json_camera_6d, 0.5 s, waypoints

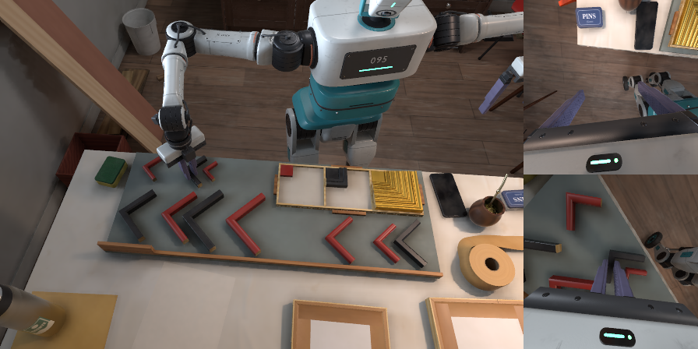R -224 -4 1101, 0 53 85, 76 -55 34, 14. L 711 -201 1017, 1 53 85, -99 14 -8, 128. Base. Camera 975, -1 -53 -85
{"right": {"position": [-0.224, -0.004, 1.101], "rotation": [-0.648, -0.646, 0.402, 0.761, -0.551, 0.342], "gripper": 0.014}, "left": {"position": [0.711, -0.201, 1.017], "rotation": [0.165, 0.838, -0.520, -0.986, 0.144, -0.082], "gripper": 0.128}, "base": [0.000, 0.000, 0.000]}

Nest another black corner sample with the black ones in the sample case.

{"right": {"position": [-0.216, -0.019, 1.067], "rotation": [-0.681, -0.624, 0.382, 0.732, -0.581, 0.356], "gripper": 0.010}, "left": {"position": [0.711, -0.201, 1.017], "rotation": [0.166, 0.838, -0.520, -0.986, 0.144, -0.082], "gripper": 0.128}, "base": [0.000, 0.000, 0.000]}
